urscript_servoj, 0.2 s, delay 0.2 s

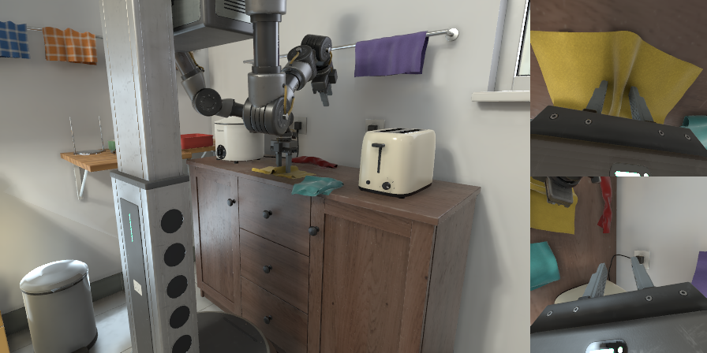R joints 1 -5 -13 132 12 -88 -108, 497 -149 1099, 69 22 -69, 66 20 72, 42. L joints 20 -8 -26 63 -18 -84 42, 483 41 815, 0 0 -100, -5 -100 0, 39. Torso joints 943. Base. Camera -491 -780 1080, 71 67 -23, 69 -73 -1
servoj([0.0243, -0.0954, -0.2267, 2.2954, 0.2040, -1.5368, -1.8866]) # right
rq_move(156) # right
servoj([0.3487, -0.1363, -0.4482, 1.0941, -0.3119, -1.4622, 0.7301]) # left
rq_move(165) # left
set_torso([0.943])
set_base([0.000, 0.000, 0.0000])

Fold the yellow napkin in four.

servoj([0.0244, -0.0957, -0.2264, 2.2950, 0.2044, -1.5367, -1.8875]) # right
servoj([0.3490, -0.1370, -0.4462, 1.0970, -0.3127, -1.4664, 0.7296]) # left
rq_move(205) # left
set_base([0.000, 0.000, 0.0002])
